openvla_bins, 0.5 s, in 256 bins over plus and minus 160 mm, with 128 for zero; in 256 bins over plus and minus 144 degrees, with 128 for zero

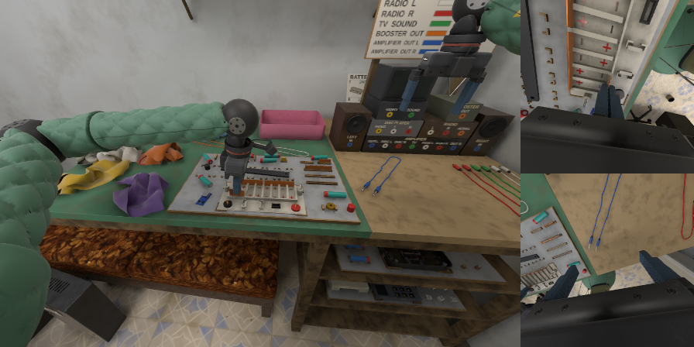R 437 -170 492, 0 82 57, 98 12 -17, 110. L -67 44 559, -10 81 58, -8 58 -81, 1. Base. Camera 1231, 0 -82 -57

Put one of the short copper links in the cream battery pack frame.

128 128 128 128 128 128 255 126 134 132 127 130 124 1 128 128 128
